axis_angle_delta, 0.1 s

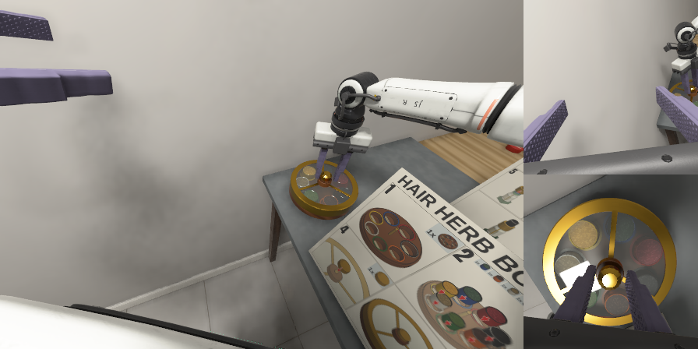R 568 -113 89, 0 -1 -100, -5 -100 1, 43. L 361 293 449, 88 -38 -29, -45 -85 -25, 128. Base. Camera 148 14 518, 66 12 -74, 18 -98 0

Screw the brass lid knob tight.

right position: 0.0 0.0 0.0; rotation: 0.01 0.01 1.00 29.0
left position: 0.0 0.0 0.0
